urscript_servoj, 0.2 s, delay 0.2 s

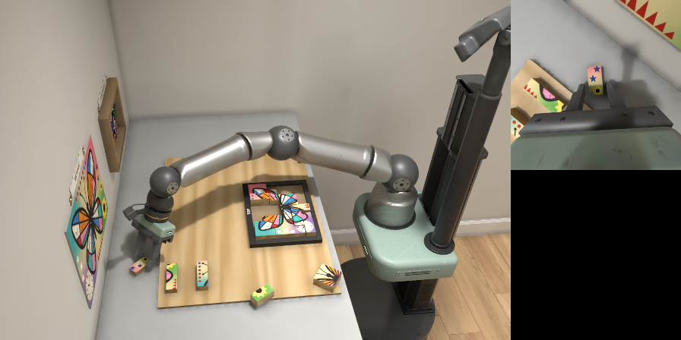R joints 8 69 69 45 -56 65 -11, 790 222 26, 32 30 -90, 69 -72 0, 40. Torso joints 308. Base. Camera 597 1153 1066, -8 -77 -63, -100 10 1
servoj([0.1459, 1.2043, 1.2122, 0.7937, -0.9776, 1.1413, -0.1940])
rq_move(162)
set_torso([0.308])
set_base([0.000, 0.000, 0.0000])

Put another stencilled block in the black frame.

servoj([0.1469, 1.2046, 1.2123, 0.7946, -0.9773, 1.1406, -0.1943])
rq_move(221)
